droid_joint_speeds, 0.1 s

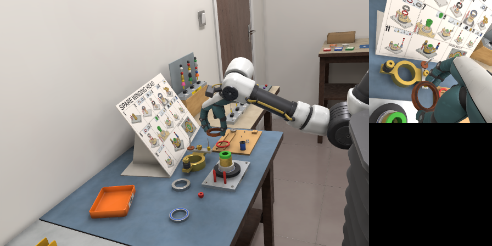R joints 16 12 103 -8 -86 30, 501 -344 150, 1 -1 -100, 85 -52 1, 50, tips 15 14 124, 24 79 125, 6 79 126, -10 42 56, -22 42 51. Torso joints 440. Base. Camera 250 581 567, 33 -87 -37, -94 -30 -13

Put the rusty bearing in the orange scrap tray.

[0.01, -0.01, -0.01, -0.01, 0.00, 0.00, 0.64, 0.000, 0.000, 0.000, 0.000, 0.000, 0.000, 0.000, 0.000, 0.000, 0.000, 0.000, 0.000, 0.000, 0.000, 0.000, 0.000, 0.026, -0.005, 0.21]
